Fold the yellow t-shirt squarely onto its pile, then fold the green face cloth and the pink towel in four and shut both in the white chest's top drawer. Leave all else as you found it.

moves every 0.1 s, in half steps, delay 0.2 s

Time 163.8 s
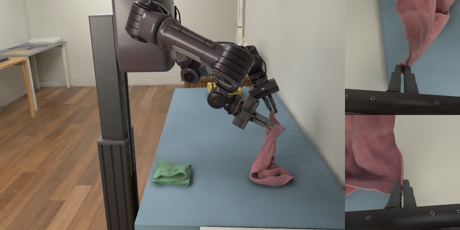C520 R580612533586546477546411492003e530547474 L595616582546588487414548520005e513587641

R510460502 L501454515495496487500
R510462502 L502456512495496487500
R510462502501498502500e486514494 L501458511495496487500
R509464500501496502500e495494491 L501460511496496488500
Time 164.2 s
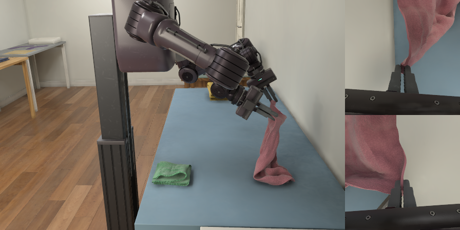C520 R583605533585547477547412493003e526549470 L595608585554583485419556516005e510587645

R507466501503492501500e510460490 L500462509497498490500
R510464502506490499500 L502462508498498492500
R510464502507490501500 L502462508498498492500
R508466502505490502500 L503460505498500492500e495508478
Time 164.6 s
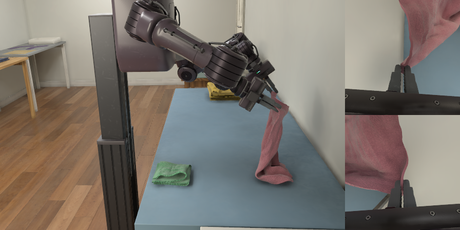C520 R586596533586549485548413493003e527542467 L596598587561578484423563513005e510586646

R506468503505490502500 L501462506498500492500e488514465
R507466501504490500500 L499462507498498492500e488514465
R507466501504490500500 L502462508500498491500e490512469
R507466501505490502500 L503464505500500491500e490508473
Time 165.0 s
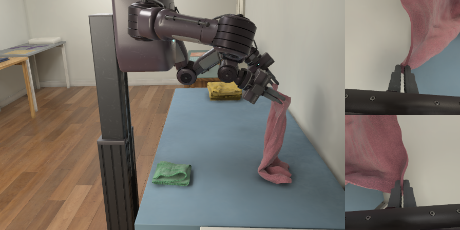C520 R588591533587549492549413494003e531522466 L597592589565574484427567511005e507589640

R508466502505490502500 L503464505498500492500e492506477
R508468502505490502500 L501462506498498492500e495504482
R508468502505490502500 L501464506498498492500e496504488
R508468502504490500500 L503466505497498490500e497502495
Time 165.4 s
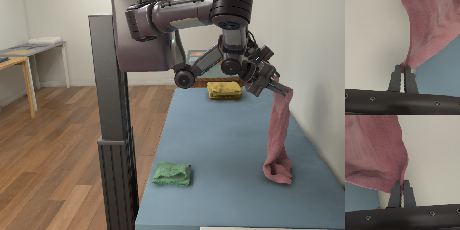C520 R590583533586551502551414494003e527507463 L598583590570569483431572510005e504591633

R506468503506488499500e466484471 L503466505497498490500e501502497
R508468502507488501500e461502462 L503466505500500491500e505498502
R507468501505490502500e466512466 L503466505500500491500
R507470501504490500500e468516470 L505466504497498490500
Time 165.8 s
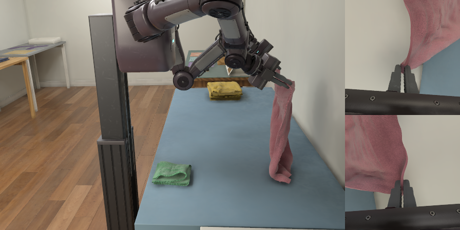C520 R592577534586550510551414494003e520502457 L599577591574565483435576509005e503592631

R508470502504490500500e471512475 L505468504497498490500
R509470504507490501500e474500482 L502470504498500492500
R509470504507490501500 L502470504498500492500
R508470502504490500500 L503470501498498492500
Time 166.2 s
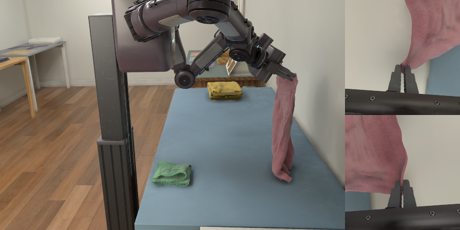C520 R595570534584550519552415494003e513504451 L601570591578560483441580507005e505591634

R507470501504490500500 L503470501498498492500
R507472501504490500500 L504472503498500492500
R505474502504490500500 L503474501498500492500
R504482503504494500500 L500484500
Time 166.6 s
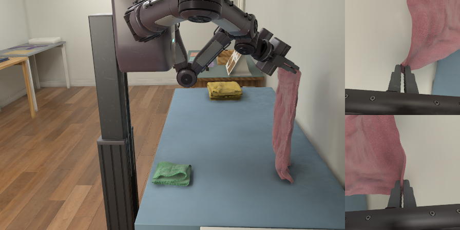C520 R597564534583549527553415495003e508504449 L602564591582555482445584505005e508589637

L498492501
hold
hold
hold
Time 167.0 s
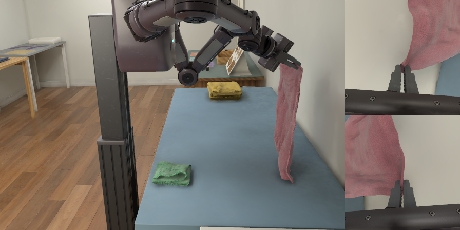C520 R598562534582549531553415495003e506504448 L602562591583553482447585505005e509589639

hold
L497498504
hold
L497498504
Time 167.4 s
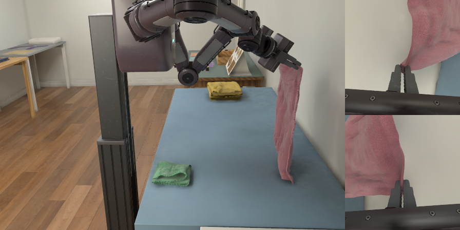C520 R598562534582549531553415495003e506504448 L602562591583553482447585505005e509589639

hold
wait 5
R496492502 L496492502e506490511
R496480502e504478503 L496478502e506478511
R498464501e504462503 L496462502e506462506
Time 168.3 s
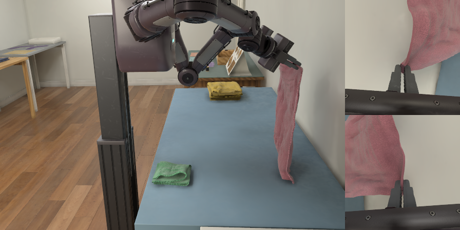C520 R598562534582549531553415495003e506504448 L602562592583553482447585505005e509588639

R496452502e504454503 L496450502e504458491
R496446502e501452502 L496444502e505460475
R497448499e501454502 L496448502e505460479
R498454501e504456503 L498452501e505458497
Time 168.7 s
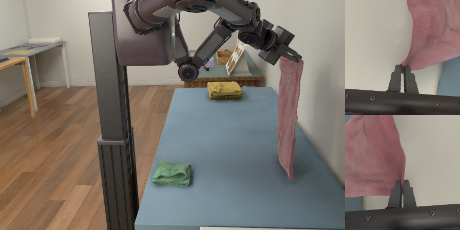C520 R598552534582549530553415495003e506494448 L602552592583553482447585505005e509580635

R498464501e506460503 L498462501e505452531
R497478504e506472503 L497478504e503458553
R497492504 Le503478535
hold
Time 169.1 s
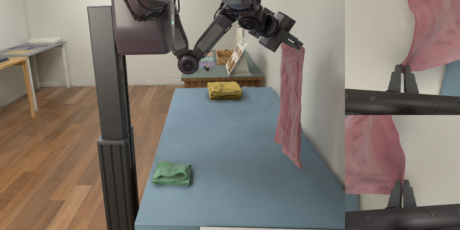C520 R598544534582549531553415495003e506486448 L603545591583553482447585505005e509570639

hold
hold
hold
hold
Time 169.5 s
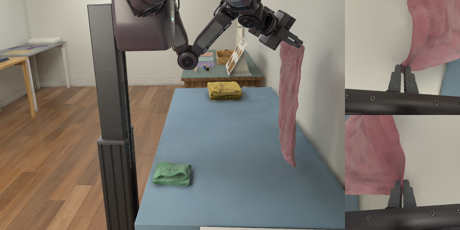C520 R598544534582549530553415495003e506486448 L603545592583553482447585505005e509570639

hold
B496503500
B489508500
B481514500
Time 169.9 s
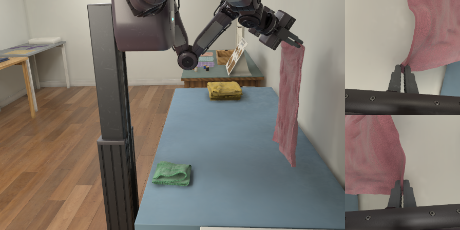C520 R598544534582549531553415495003e506486448 L602545592583553482447585505005e508570640

L489494508499500498500 B475519500
B469523501
B464527501
L497496504 B459530500
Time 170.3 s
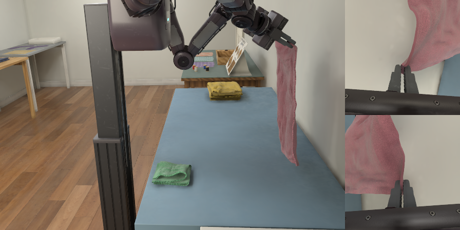C520 R589544541582549531553415495003e496485457 L594545599583553482447585505005e498570649

B455533500
B452536501
B449538501
B446540500
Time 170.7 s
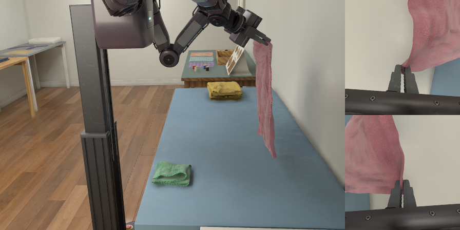C520 R572544557582549531553415495003e478486473 L577545615583553482447585505005e480570666

B445541500
B445541501
B445541501
B446540501
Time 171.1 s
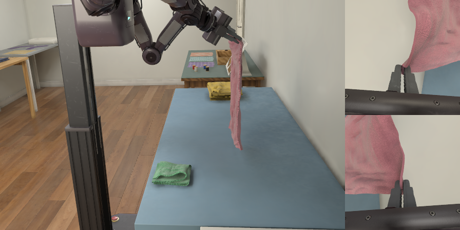C520 R546544581582549531553415495003e456486494 L551544638583553483447585505005e457570686

B449538500
B452536500
B456533501
B460529501
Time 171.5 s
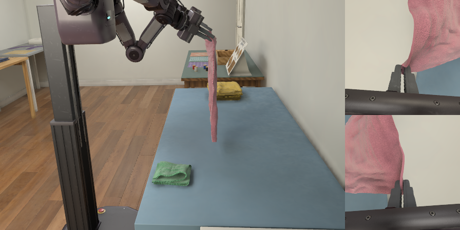C520 R525544600582549531553415495003e434486513 L529544658583553483447585504005e436570705

B465526500
B470522500
B476518500
B483513500
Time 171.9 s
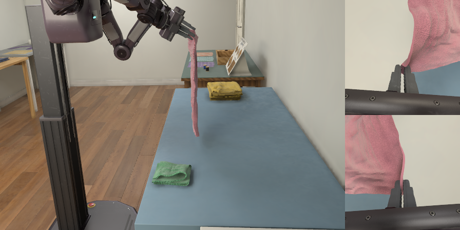C520 R511544613582549531553415495003e420486526 L516544670583553483447585504005e421570719

B490508500
hold
hold
hold
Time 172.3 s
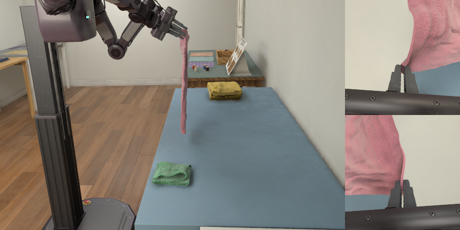C520 R505544619582549531553415495003e415486531 L509544676583553483447585504005e416570723

hold
hold
hold
hold
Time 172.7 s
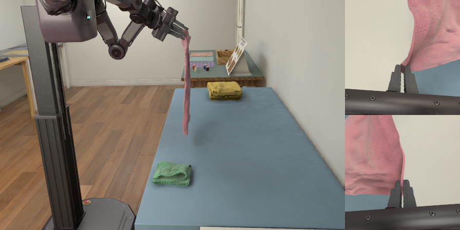C520 R506545617581549531553415495003e415486530 L510545674583553483447585505005e416570723

hold
hold
hold
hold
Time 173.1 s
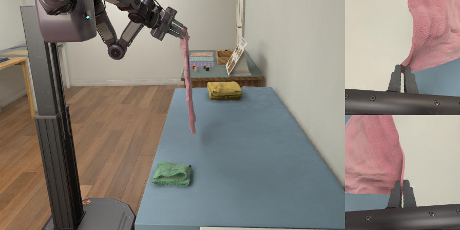C520 R505544618582549531553415495003e415486530 L510544675583553483447585504005e416570723

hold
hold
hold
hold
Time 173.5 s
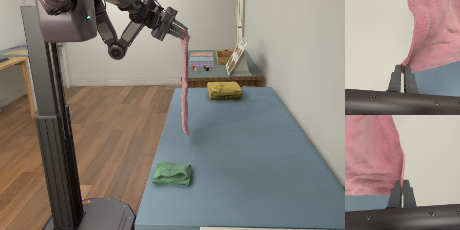C520 R505544618582549531553415495003e415486530 L510544675583553483447585504005e416570723

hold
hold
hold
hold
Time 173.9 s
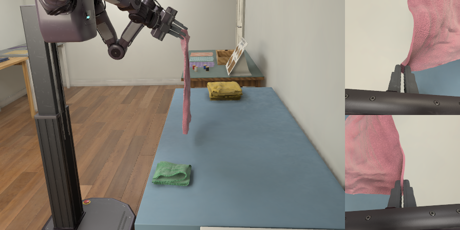C520 R506544618582549531553415495003e415486530 L510544675583553483447585504005e416570723

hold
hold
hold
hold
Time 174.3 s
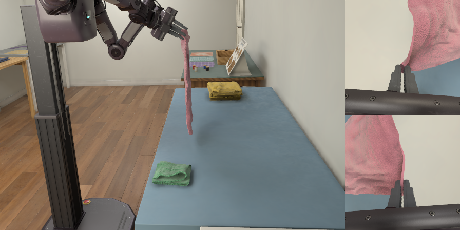C520 R505544618582549531553415495003e415486530 L510544675583553483447585504005e416570723

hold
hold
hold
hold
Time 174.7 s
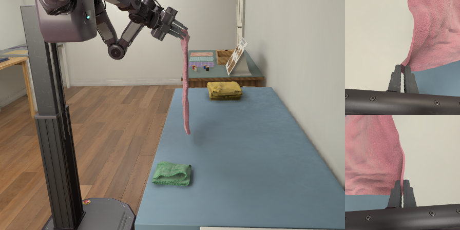C520 R505544618582549531553415495003e415486530 L510544675583553483447585504005e416570723

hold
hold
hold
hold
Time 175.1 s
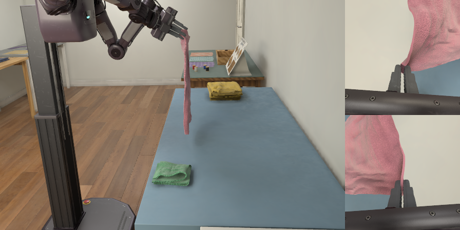C520 R505544618582549531553415495003e415486530 L510544675583553483447585504005e416570723

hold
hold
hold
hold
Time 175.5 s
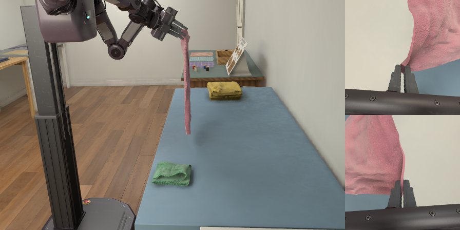C520 R505544618582549531553415495003e415486530 L510544675583553483447585504005e416570723

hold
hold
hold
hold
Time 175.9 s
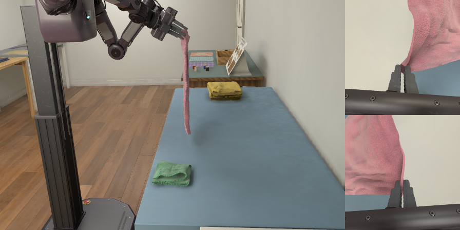C520 R505544618582549531553415495003e415486530 L510544675583553483447585504005e416570723

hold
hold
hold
R497498499502498499500 L496498505
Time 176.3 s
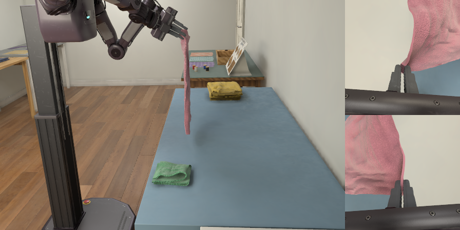C520 R505544618582549531553415495003e415486530 L510544675583553483447585504005e416570723

R495498496502494499500 L498498508
R494498494504494500500 L498498508498502501500
R496498493504494500500 L498498508
R496498493504494500500 L498498508499502498500
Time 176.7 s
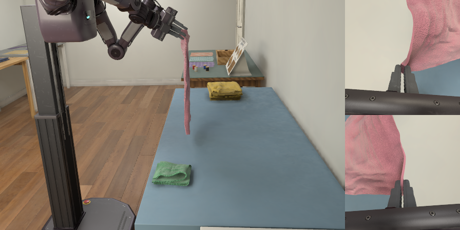C520 R505544617581548534553415496003e412487529 L510545676583553483447585504005e415571720

R497498495504494498500 L498498508499502498500
R496498497502494499500 L497498511
R496498497503494501500 L497498511498502501500
R497498495504494500500e490516494 L498498510
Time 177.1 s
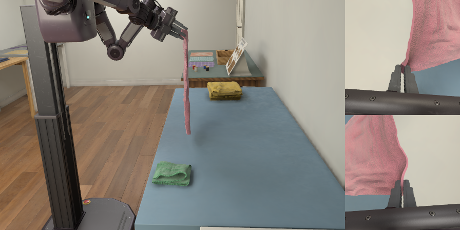C520 R505544615579547539552415495003e409489527 L510545678583552481447585504005e414571720

R497498495504494498500 L497498506
R498498496502496499500 L496496505
L497496504
hold
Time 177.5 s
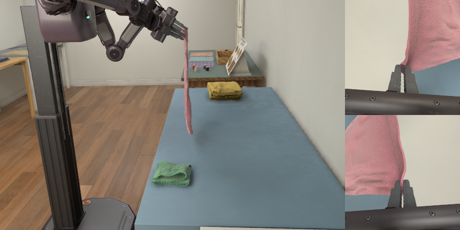C520 R505544614578545544552415495003e406492525 L510545679583553480447585505005e414572716

hold
R496498502
hold
hold
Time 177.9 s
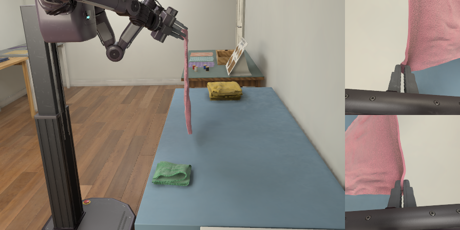C520 R505544614577546544552415495003e406492525 L510545679583553480447585504005e414572716

hold
hold
hold
hold
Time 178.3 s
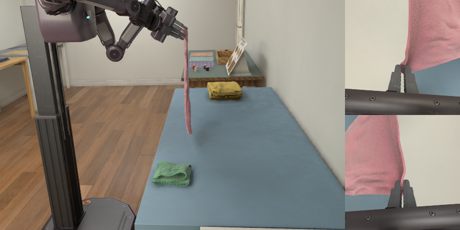C520 R505544614578546544552415495003e406492525 L510545679583553480447585505005e414572716

hold
hold
hold
L496498502499502498500e492502489
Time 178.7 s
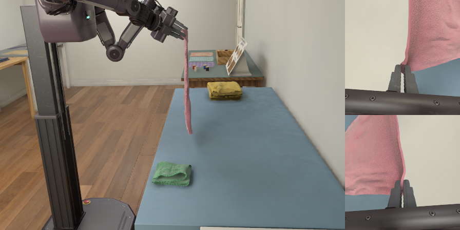C520 R505544614578546544552415495003e406492525 L510545679583553480447585505005e414572716

Le488506477
R494498501 L492498502e487504475
R477502503499500503500 L477500503498500501500e476508451
R457508505 L457506505499500503500e462510434
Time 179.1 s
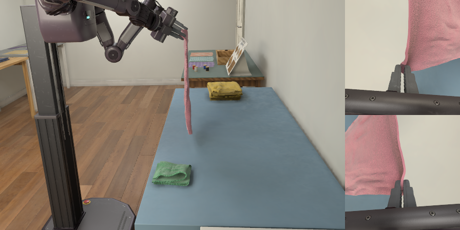C520 R504544614577546544553415496003e405492525 L509545679582553479447585505005e412573712

R448510505499500503500 L449508507502498504500e454508439
R450512504500500504500 L452510508502498504500e451506451
R457514505 L458512507499500503500e454502470
R465516507500500504500 L464514505500500504500e462502484
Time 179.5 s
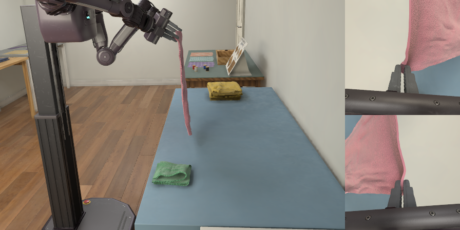C520 R495547614576548544555417496003e400494523 L500547679581555480445584505005e401575698

R472516506500500504500 L472516506
R476518506500500504500 L476518506500500504500
R480518506 L480516506
R485516501500500504500e496516497 L485516501500500504500
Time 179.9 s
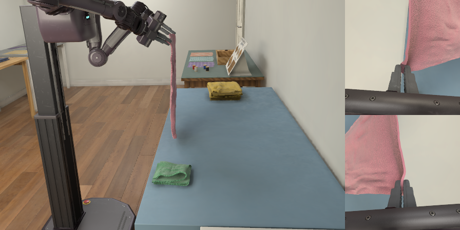C520 R488551616575550544558418495003e397496522 L493551680579557479442582505005e393576697

R489518501500500504500 L490520503500500504500e493502517
R494524501500500504500 L495524503498500505500e495504525
R496526502501500506500 L496526502501500506500e498502535
R496526505501500506500 L497526504501500506500e497502538
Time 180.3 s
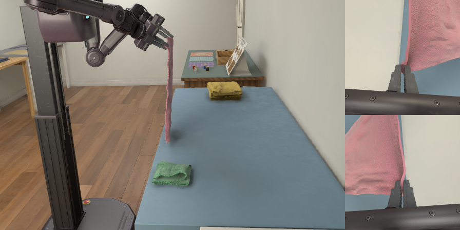C520 R487555615573552544560420495003e397498522 L492555680578560480440580505005e390577702

R496522505501500506500 L497524504498500505500e497502524
R498520501498500505500 L496520502500500504500e500500513
R504516500499500503500 L503514501e509498529
R512512501 L513512500e517494550
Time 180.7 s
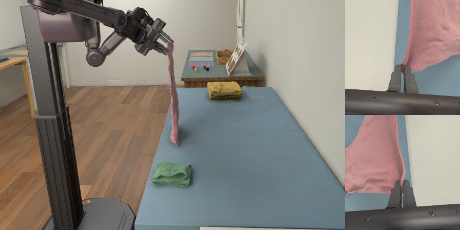C520 R487561615571556544564423495003e399499522 L492561680575563480436577505005e389577708

R525508500 L528510501500500500500e530494552
R538506500 L538508503e540492545
R549504499 L547506500e547490536
R554504496 L553506497e550488530
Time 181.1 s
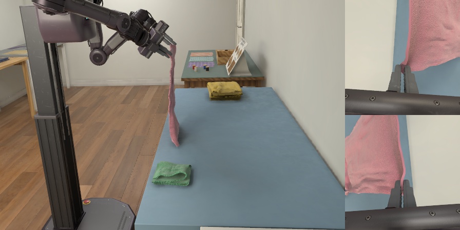C520 R492563615571555544564423495003e404498524 L498563680575564480436577505005e395576718

R556506495 L556504495e551486527
R557506497 L556504495e552484525
R553506497 L553506497e548482522
R551508498 L551508498e543482520
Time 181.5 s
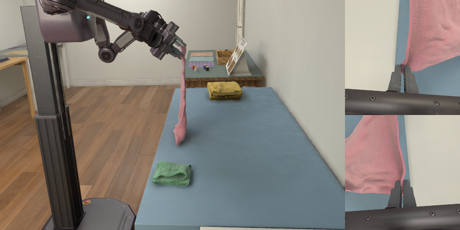C520 R506565614570555544564423494003e413497528 L511565679574564480436576505005e405573724

R548512497 L549512499e538480525
R546518496 L546518498499500498500
R546524496499500498500 L545522499
R544528497 L545528499498500496500
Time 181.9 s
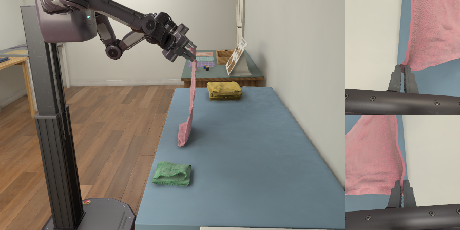C520 R517568613570555544564423495003e420498532 L523568678575564480436577505005e413569729

R546530496501500497500 L544532497
R546534496 L544534497
R544536497499500498500 L544536497501500497500
R543536495498500496500 L544536497
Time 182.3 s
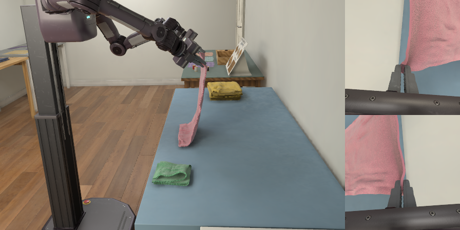C520 R528576612571554545563422495003e428502537 L534576677575563480437578505005e419566733

R539536497 L539536497499502498500
R538536498e532526535 L537536496498502496500
R535536497501502497500e531526536 L535536497500500496500
R535534497500502496500e529530537 L535534497
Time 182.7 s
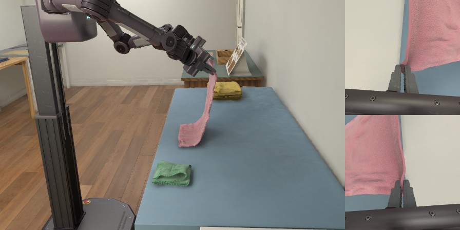C520 R539585611572553544562421495003e434507543 L545586676577561479439579505005e424563732

R532534496e527530538 L533534498500500496500
R532534496500500496500 L533536498
R532536496 L530536497
R530538497 L530536497498500496500
